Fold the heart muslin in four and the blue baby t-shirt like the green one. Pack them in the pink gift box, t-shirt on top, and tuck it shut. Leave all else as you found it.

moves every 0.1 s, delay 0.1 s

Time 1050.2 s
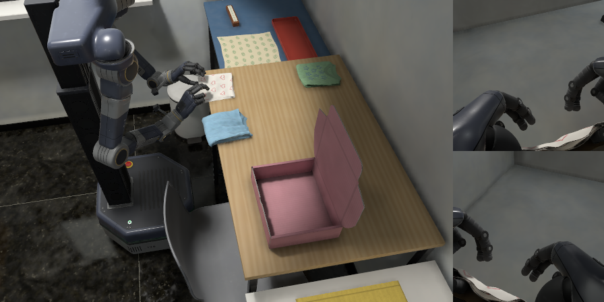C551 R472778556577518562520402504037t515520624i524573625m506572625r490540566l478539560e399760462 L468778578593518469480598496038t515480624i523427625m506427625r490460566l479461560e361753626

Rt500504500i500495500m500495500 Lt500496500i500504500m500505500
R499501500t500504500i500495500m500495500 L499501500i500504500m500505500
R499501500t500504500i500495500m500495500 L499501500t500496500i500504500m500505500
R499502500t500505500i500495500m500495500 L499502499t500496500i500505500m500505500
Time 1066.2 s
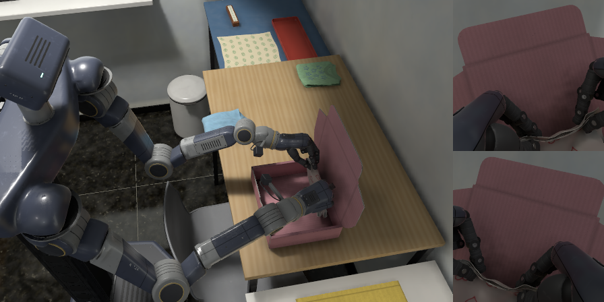C551 R568746416542572555579441516000t514537626i524548625m507551627r490543556l478542551e461743344 L564745438560571464421559484000t515464625i525452625m506452626r490457555l478458551e441756450

hold
hold
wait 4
R498504499 L498505499500500501500
R497508499500500501500 L497509499
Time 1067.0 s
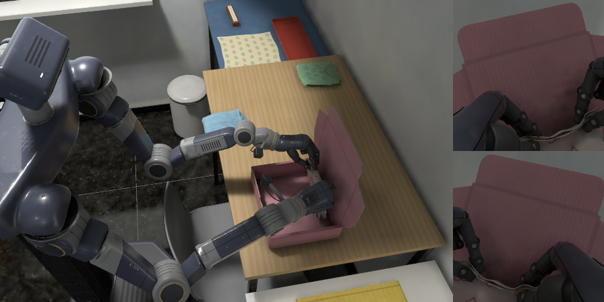C551 R568747416542572555579441516000t514537626i524548625m507551627r490543556l478542551e461743344 L564746438561571464421559484000t515464625i525452625m506452626r490457555l478458551e441756450

R496511499 L495513499500500501500
R495513499500500502500 L493515499500500502500
R492513499500501502500 L491515498500500502500
R489511498500501502500 L489514498500500502500
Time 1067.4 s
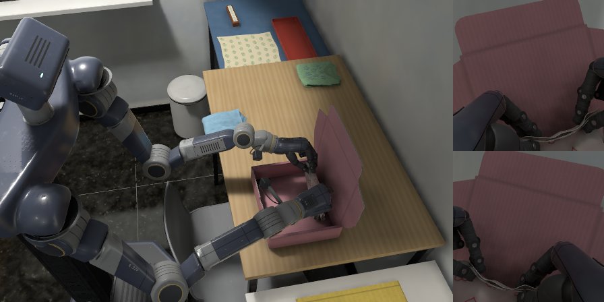C551 R567751415541573555580443516000t514537626i524548625m507551627r490543556l478542551e459744343 L563750438559572464420557484000t515464625i525452625m506452626r490457555l478458551e439757450

R488510498500501502500 L488513498500501502500
R488509498500501502500 L487512498500501503500
R488510498500500503500 L487512498500501503500
R488509498500500503500 L487511498500500503500
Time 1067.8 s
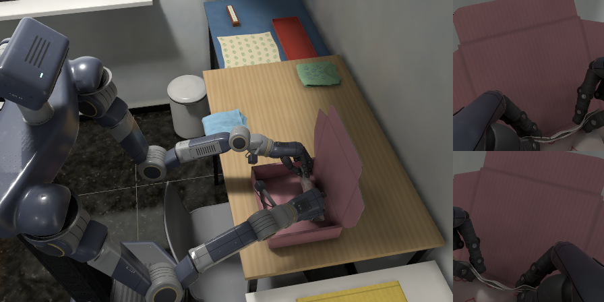C551 R562756415539574554582445516000t514537626i524548625m507551627r490543556l478542551e455748344 L559755437556574463418555484000t515464625i525452625m506452626r490457555l478458551e435759450

R488509498499501503500 L487512497500500504500
R488509497499501503500 L487511497500501503500
R487509498500500503500 L486512498500501503500
R487509498500500503500 L486512498499500504500
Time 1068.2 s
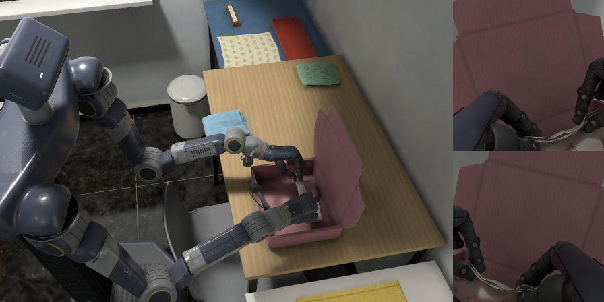C551 R558760414536577553585450516000t514537626i524548625m507551627r490543556l478542551e451751343 L554759436553576463415551484000t515464625i525452625m506452626r490457555l478458551e432761451

R487509498499500504500 L486511498499500504500
R488508498499500504500 L486510498500501504500
R488508498500500504500 L486510498500501505500
R487508498500500504500 L486511497500500505500
